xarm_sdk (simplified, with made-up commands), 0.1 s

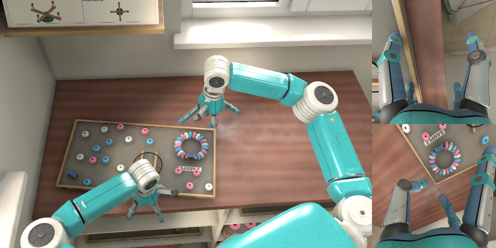R 516 -137 211, 1 0 -100, 97 -26 0, 32, tips 0 -23 124, 93 0 111, 0 22 123, -97 0 108. L 418 129 17, 2 0 -100, -97 -25 -1, 126, tips 0 72 123, 73 0 123, 0 -72 123, -73 0 123. Base. Camera 7 246 1080, 49 -29 -82, -46 -89 4
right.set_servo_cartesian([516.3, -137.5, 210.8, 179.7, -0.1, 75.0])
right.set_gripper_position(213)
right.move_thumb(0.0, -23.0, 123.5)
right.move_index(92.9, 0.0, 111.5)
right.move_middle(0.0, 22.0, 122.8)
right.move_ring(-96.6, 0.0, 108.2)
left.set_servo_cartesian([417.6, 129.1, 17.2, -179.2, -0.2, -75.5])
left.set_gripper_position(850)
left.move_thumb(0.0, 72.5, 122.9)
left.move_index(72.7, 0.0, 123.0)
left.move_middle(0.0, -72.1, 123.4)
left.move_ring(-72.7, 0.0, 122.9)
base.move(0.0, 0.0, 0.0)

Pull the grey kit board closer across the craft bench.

right.set_servo_cartesian([516.4, -137.3, 210.8, 179.7, -0.1, 75.0])
right.move_thumb(0.0, -23.3, 123.1)
right.move_index(95.9, 0.0, 108.5)
right.move_middle(0.0, 22.3, 122.9)
right.move_ring(-96.4, 0.0, 107.9)
left.set_servo_cartesian([417.4, 130.1, 15.1, -179.5, 0.3, -75.6])
left.set_gripper_position(779)
left.move_thumb(0.0, 71.8, 123.0)
left.move_index(65.7, 0.0, 125.5)
left.move_middle(0.0, -66.8, 125.5)
left.move_ring(-72.6, 0.0, 123.0)
